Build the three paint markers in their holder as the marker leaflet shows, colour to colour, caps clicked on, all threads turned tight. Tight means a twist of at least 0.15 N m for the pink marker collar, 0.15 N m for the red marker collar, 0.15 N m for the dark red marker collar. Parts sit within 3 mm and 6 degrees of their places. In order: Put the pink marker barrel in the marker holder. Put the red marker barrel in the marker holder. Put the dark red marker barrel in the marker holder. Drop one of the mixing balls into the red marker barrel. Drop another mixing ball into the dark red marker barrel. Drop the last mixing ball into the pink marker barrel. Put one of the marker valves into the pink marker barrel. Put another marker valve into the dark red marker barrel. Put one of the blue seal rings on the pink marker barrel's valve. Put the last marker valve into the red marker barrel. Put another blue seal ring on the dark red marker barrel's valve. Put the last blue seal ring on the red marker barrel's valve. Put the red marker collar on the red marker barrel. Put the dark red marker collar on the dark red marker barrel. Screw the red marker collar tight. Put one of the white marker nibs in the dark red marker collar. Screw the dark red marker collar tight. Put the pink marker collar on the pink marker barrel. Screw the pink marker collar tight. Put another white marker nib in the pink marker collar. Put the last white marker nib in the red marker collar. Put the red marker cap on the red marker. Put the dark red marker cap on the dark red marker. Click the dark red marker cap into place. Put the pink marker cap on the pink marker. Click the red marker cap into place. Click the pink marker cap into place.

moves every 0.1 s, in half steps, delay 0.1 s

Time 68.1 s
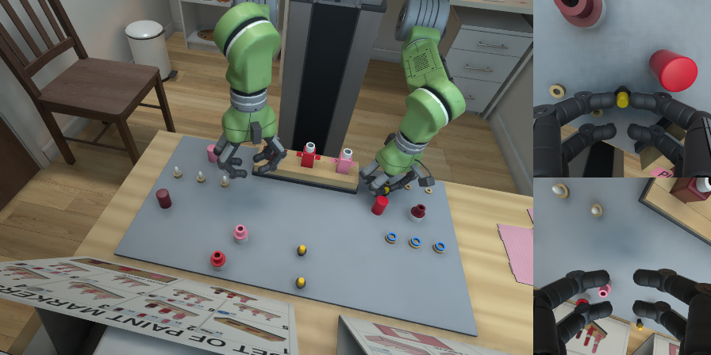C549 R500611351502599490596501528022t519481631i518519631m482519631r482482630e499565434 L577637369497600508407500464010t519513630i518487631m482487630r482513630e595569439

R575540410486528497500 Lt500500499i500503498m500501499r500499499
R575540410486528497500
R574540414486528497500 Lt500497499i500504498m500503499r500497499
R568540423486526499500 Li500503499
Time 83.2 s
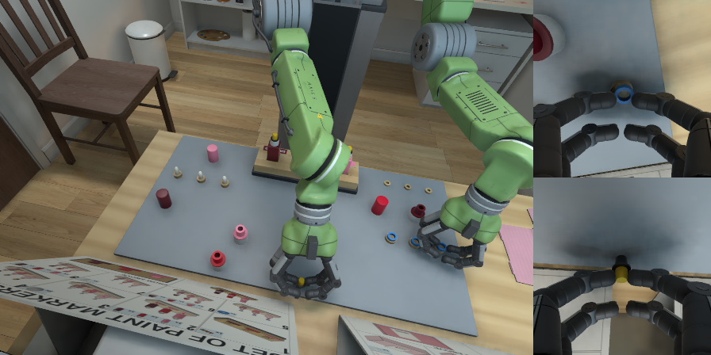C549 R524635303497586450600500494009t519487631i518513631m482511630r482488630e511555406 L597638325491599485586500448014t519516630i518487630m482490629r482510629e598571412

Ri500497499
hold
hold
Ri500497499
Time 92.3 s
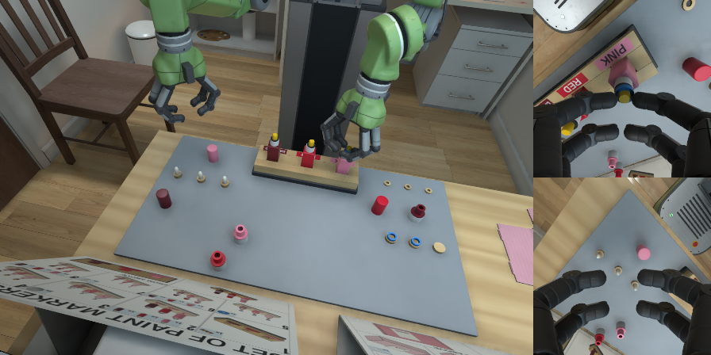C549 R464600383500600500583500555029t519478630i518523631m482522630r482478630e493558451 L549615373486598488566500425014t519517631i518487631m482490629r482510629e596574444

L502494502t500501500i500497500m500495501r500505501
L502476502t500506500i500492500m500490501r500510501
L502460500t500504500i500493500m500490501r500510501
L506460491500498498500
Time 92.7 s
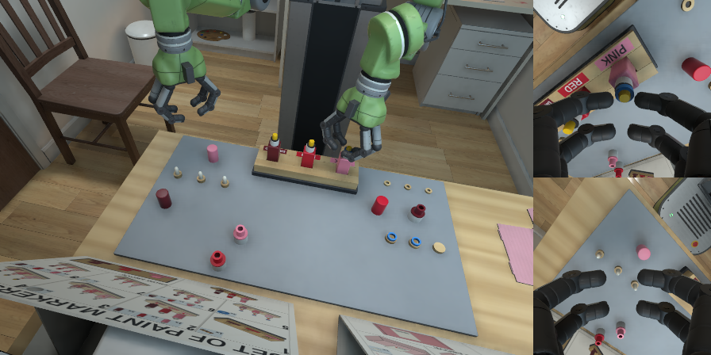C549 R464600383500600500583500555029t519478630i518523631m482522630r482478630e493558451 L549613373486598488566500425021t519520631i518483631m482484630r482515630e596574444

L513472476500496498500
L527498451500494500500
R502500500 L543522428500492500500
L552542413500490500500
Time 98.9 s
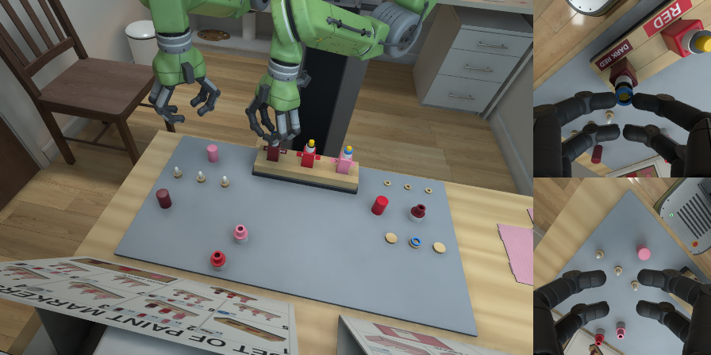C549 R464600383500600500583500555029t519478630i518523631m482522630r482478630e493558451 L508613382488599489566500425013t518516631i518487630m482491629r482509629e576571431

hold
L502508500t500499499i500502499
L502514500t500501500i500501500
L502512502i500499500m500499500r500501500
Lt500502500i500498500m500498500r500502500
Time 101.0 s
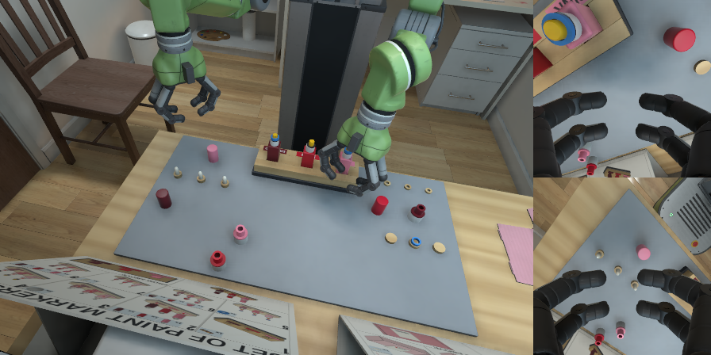C549 R464600383500600500583500555029t519478630i518523631m482522630r482478630e493558451 L550618352488599488573501431030t518523631i518477631m482478630r482523631e589573429

L604528431498492498500
L602526430498494500500
L597526434498494500500
L589526440498494498500
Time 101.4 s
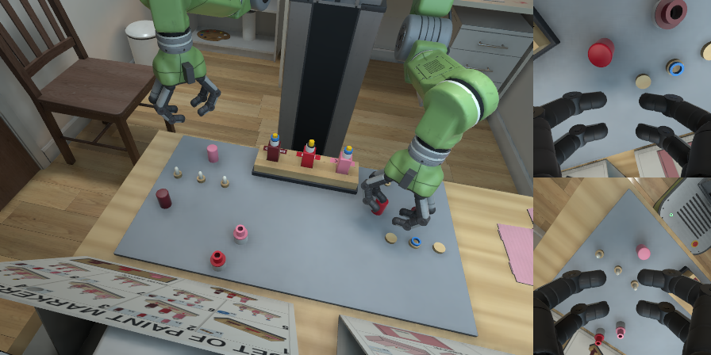C549 R464600383500600500583500555029t519478630i518523631m482522630r482478630e493558451 L571624338488599488576501435030t518523631i518477631m482478630r482523631e592572421

L563528459
L534526477
L512518492498498500500
hold
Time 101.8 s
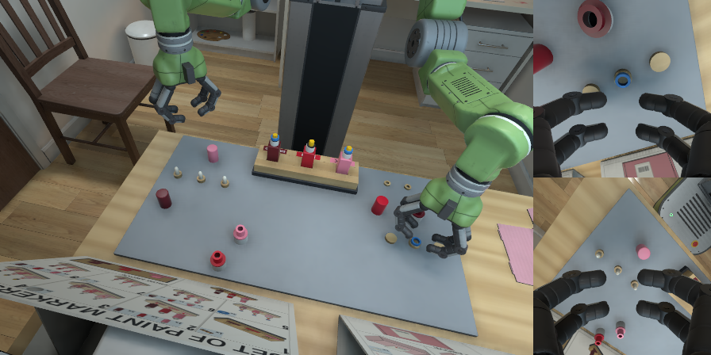C549 R464600383500600500583500555029t519478630i518523631m482522630r482478630e493558451 L585630328489599487577501437030t518523631i518477631m482478630r482523631e594570413

hold
hold
hold
hold
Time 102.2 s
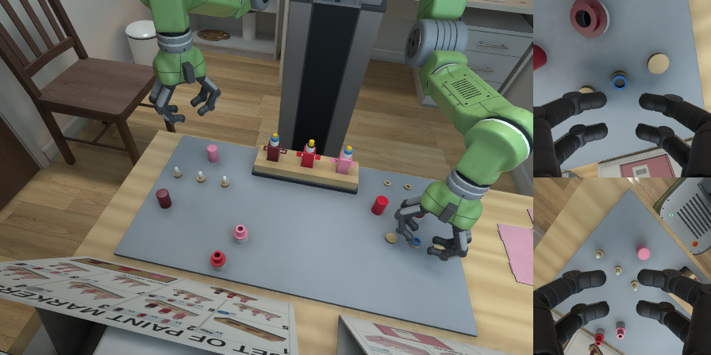C549 R464600383500600500583500555029t519478630i518523631m482522630r482478630e493558451 L585631328489598487578500437030t518523631i518477631m482478630r482523631e595571414

hold
L498498502
hold
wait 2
R505496489500486500500
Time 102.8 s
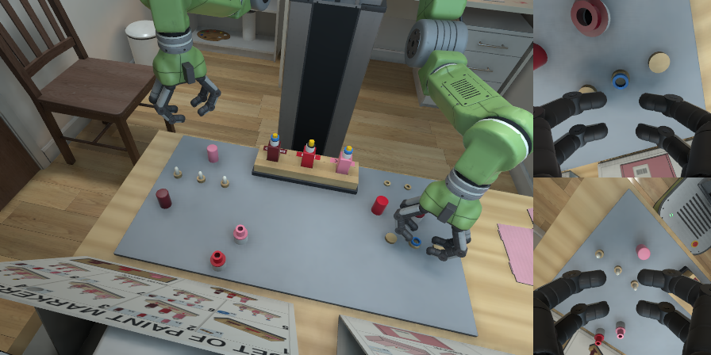C549 R464600383500600500583500555029t519478630i518523631m482522630r482478630e493558451 L585631328489598487578500437030t518523631i518477631m482478630r482523631e594571413

R510498474502470500500 L502502502
R520510449502444502500 L499518504
R526528430502422502500 L497534503t500496500i500503500m500502500r500497500
R531536415502406502500 L497536503t500493500i500508500m500508500r500492500
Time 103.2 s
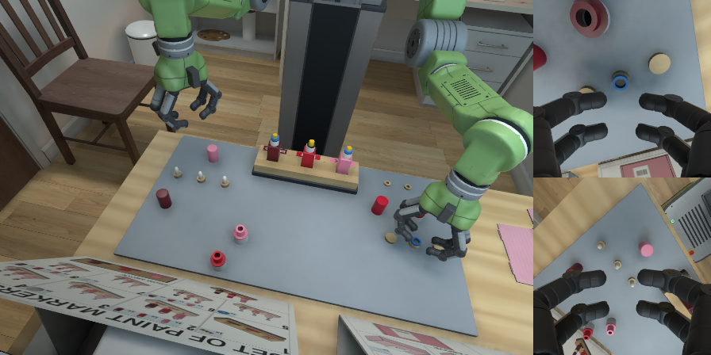C549 R466601377499600501570500572029t519478630i518523631m482522630r482478630e492557447 L585632328489598486578500437030t518523631i518477631m482478630r482523631e594571414

R533540409502400502500 L500528502i500510500m500510500r500493500
R535540407499398504500 L500514502i500505500m500504500
R535540409497398503500 Lt500498500i500504500m500504500r500495500
R535538409495398503500
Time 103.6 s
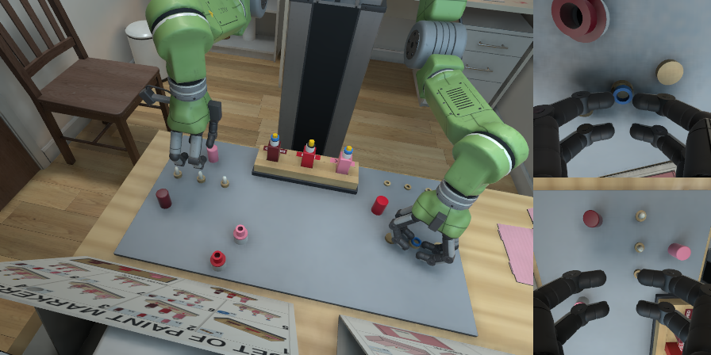C549 R472609359496600502509498600029t519478630i518523631m482522630r482478630e492556433 L584639328489599487578500437016t518517631i518485631m482485630r482516631e594571414

R535538409495398503500 Lt500502499i500503499m500503499r500498499
R533540409495398503500 Lt500502499i500503498r500499498
R533540409495398503500 Lt500499499i500505498m500504499r500497498
R532540411494400501500
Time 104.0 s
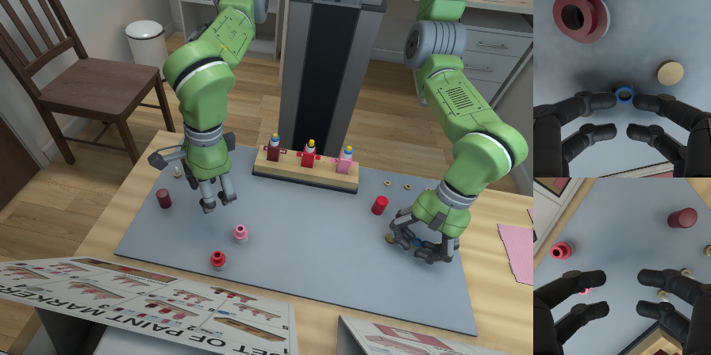C549 R479617340495600498441498581029t519478630i518523631m482522630r482478630e493552418 L584639328489598487578500437014t518518630i518487630m482488630r482513630e594571414

R529538418494408501500 Lr500498500
R521536441494432501500
R512532466496460499500
R505522489496482499500
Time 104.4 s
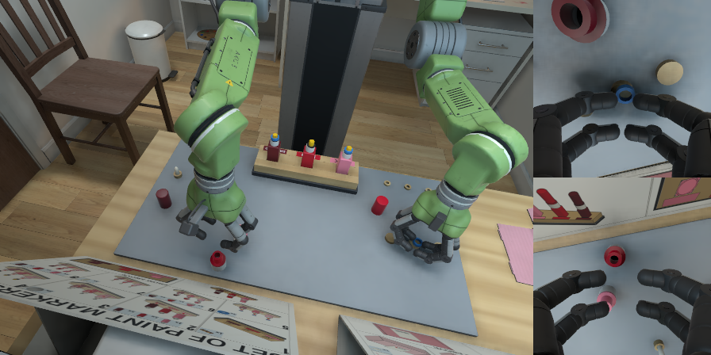C549 R485626323497600493405499532029t519478630i518523631m482522630r482478630e494545403 L584639328489598487578500437014t518517630i518488630m482491629r482510629e594571414

hold
hold
hold
hold
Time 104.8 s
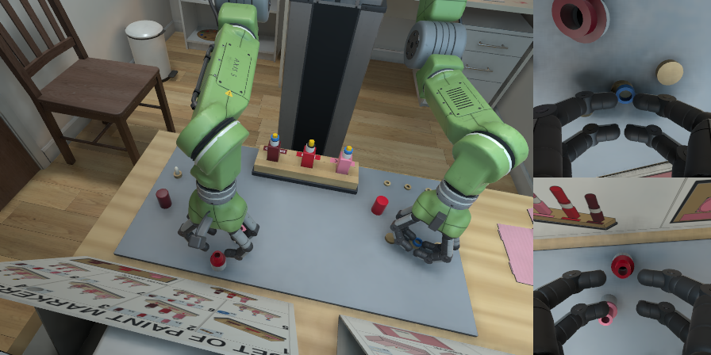C549 R486628322498600492403500524029t519478630i518523631m482522630r482478630e494545401 L584638328489598487578500437014t518517630i518488630m482491629r482510629e594571414

hold
hold
R498498502
hold
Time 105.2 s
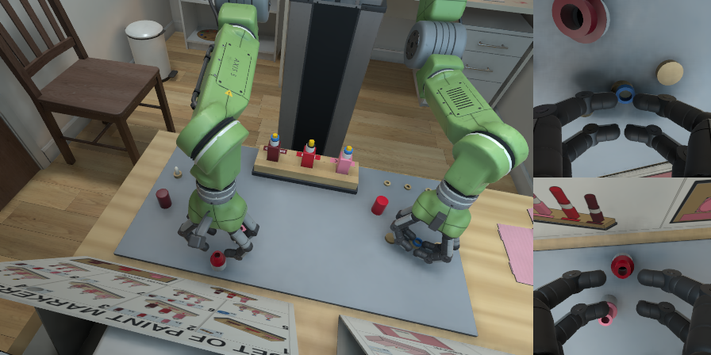C549 R486629322498600492403500524029t519478630i518523631m482522630r482478630e494545401 L584638328489599487578500437014t518517630i518488630m482491629r482510629e594571414

hold
hold
L499484504
R501502504 L494470507
R499516504 L472460523500502500500
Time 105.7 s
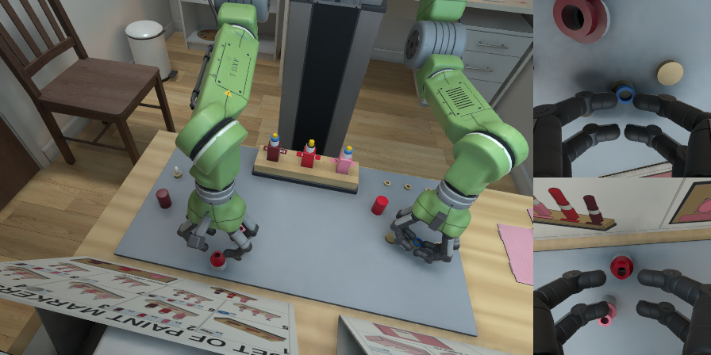C549 R485629321498600492403500524029t519478630i518523631m482522630r482478630e493545401 L584638329489599487578500437014t518518630i518488630m482491629r482510629e594571414

R499532506500498500500t500503500i500497500m500498500r500502500 L449462546500504500500
R499534506t500505500i500495500m500495500r500504500 L426458567500506500500
R499526506i500495500 L408454580500508500500
Rt500503500i500495500m500495500r500504500 L401450584500510500500
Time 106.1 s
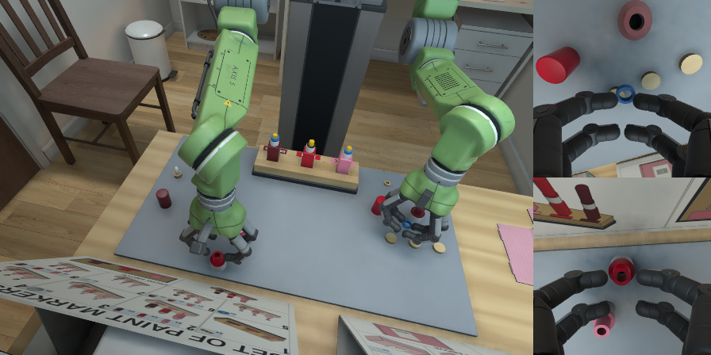C549 R485634322498600492403500523025t519480630i518521631m482521630r482480630e493545399 L575630336489598487576500436014t518518630i518488630m482491629r482510629e592573422

R501502504t500502500i500495500m500495500r500504500 L401450586502510500500
Rt500502500r500504500 L401450586502510502500
Rt500503500 L401452586502508502500
Rt500500499i500498498m500499499r500501499 L401452586502510502500
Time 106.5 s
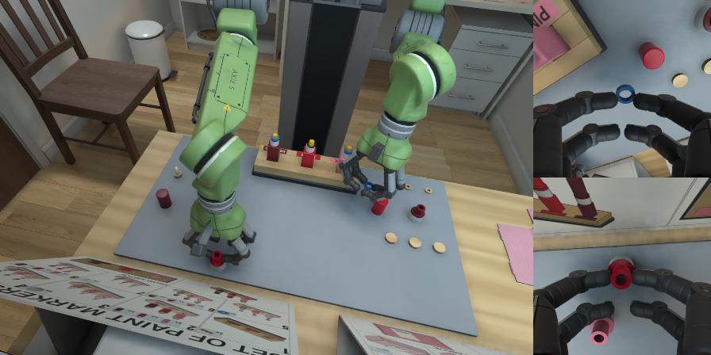C549 R485636322498600492403500523016t519483630i518516631m482515630r482484630e493545399 L555619354488598487572499431014t518518630i518488630m482491629r482510629e591574432

R500498502i500497498m500499499r500501499 L403452585502510502500
Rt500501499i500495498m500497499r500503499 L408456580502508502500
Ri500496499 L421462570502508500500
Rr500502500 L446486549
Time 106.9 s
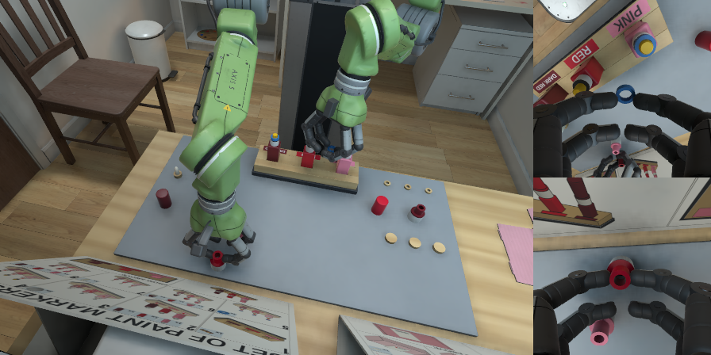C549 R485636322498600492403500523015t519483630i518514630m482513629r482486629e493545399 L535610371487598487568500427014t518518630i518488630m482491629r482510629e589573436

Rt500503499 L472506526
L489512512
hold
hold
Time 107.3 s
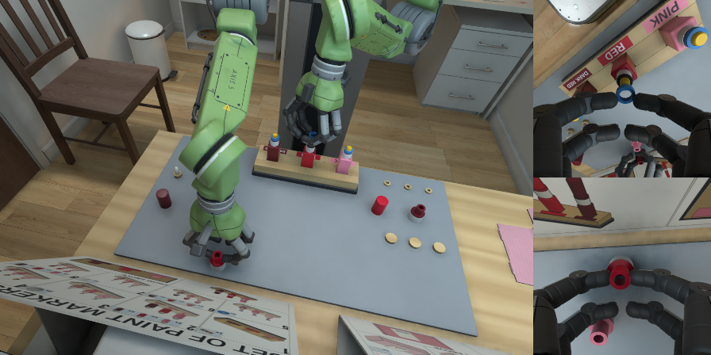C549 R485636322498600492403500523014t519484630i518514630m482511629r482488629e493545399 L528609377487598488566500425014t518518630i518488630m482491629r482510629e588573436

L500498500500500502500
hold
hold
hold
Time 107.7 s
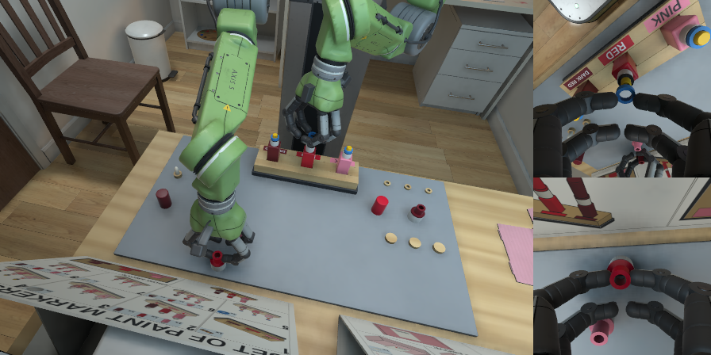C549 R485636322498600492403500523014t519484630i518514630m482511629r482488629e493545399 L527609377486598488566501425014t518518630i518488630m482491629r482510629e588573436

hold
L502500502
R502498502
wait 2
L502506502500500498500
L502514502501500496500
R502498502 L502518502
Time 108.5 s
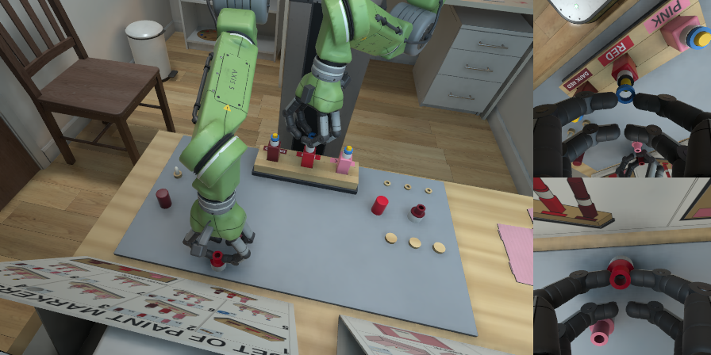C549 R485636322498600492403500523014t519484630i518514630m482511629r482488629e493545399 L528610377487599489566500425014t518518630i518488630m482491629r482510629e588573436

L502516502
hold
hold
hold
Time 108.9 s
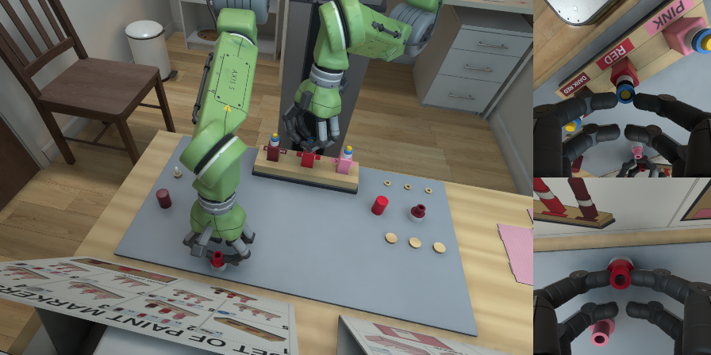C549 R485636322498600492403500523014t519484630i518514630m482511629r482488629e493545399 L528613378488599489566500425014t518518630i518488630m482491629r482510629e588573437

L500508502t500499500i500502499
R501494504 L500514502t500501500i500501500
R501478504 L502512502i500499500m500499500r500501500
R503460505500498500500 Lt500502500i500498500m500498500r500502500
R512448519500490500500 L502498502t500504500i500493500m500493500r500507500
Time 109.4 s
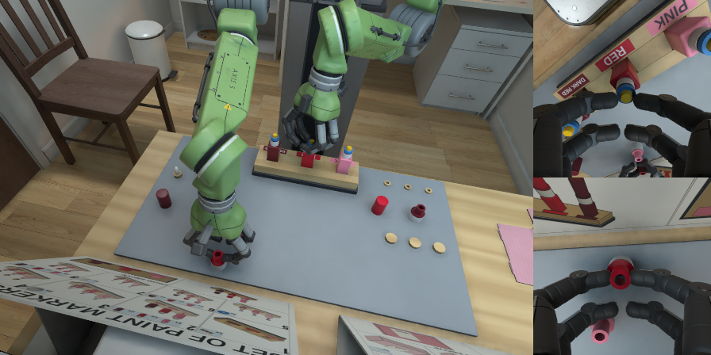C549 R485635322498600492403500523014t519484630i518514630m482511629r482488629e493545400 L528615378488599489566500425014t518518631i518488630m482491629r482510629e588574437

R526446539500480500500 L502492500t500501500i500496500m500494501r500505501
R545448565500466500500 L500474502t500505500i500492500m500489501r500510501
R559448585500454498500 L502456500t500502500i500494500m500492501r500507501
R565450596502448498500 L516456493r500506501
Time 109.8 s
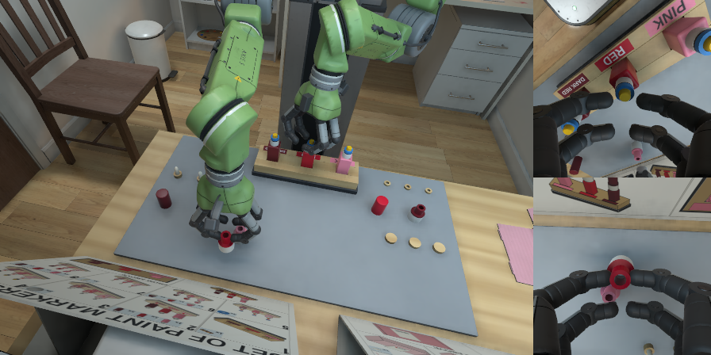C549 R490624329499600491400500510014t519484630i518514630m482511629r482488629e496550411 L528613377488599489566500425022t518521631i518483630m482484630r482517630e588573437

R566452597502446500500 L536466484500498498500
R566454597502446500500 L567488468503498495500
R568456597502446500500 L595506452506496493500m500499500
R568456597502448498500 L611520443506496493500
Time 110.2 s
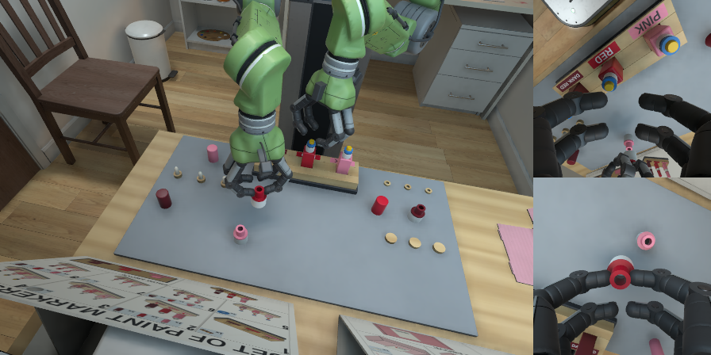C549 R504614348502600491404500473014t519484630i518514630m482511629r482488629e500554431 L535607374489599490567500426029t518523631i518478630m482478630r482522630e588571436

R568456597502446498500 L615524442506496493500
R566454597502446498500 L617528442506496493500
R565456596502446500500 L617526442506494491500
R558462587502452500500 L617528442506494491500
